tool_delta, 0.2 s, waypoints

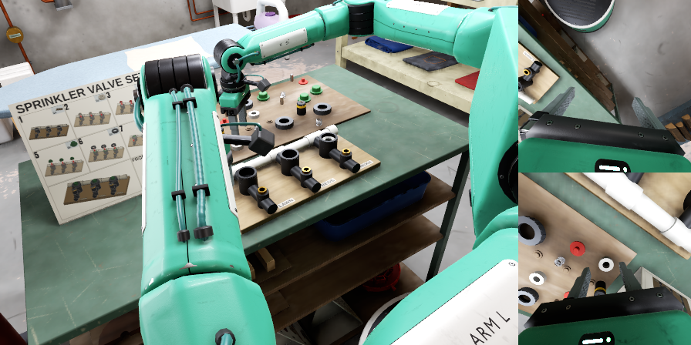R -103 554 941, 0 100 0, -30 0 -95, 54. L -105 389 401, 0 100 0, -37 0 -93, 110. Base. Camera 629, -5 61 79, 100 8 0

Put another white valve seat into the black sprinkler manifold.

R496501500500499500500 L500499500500500500500 B500500501
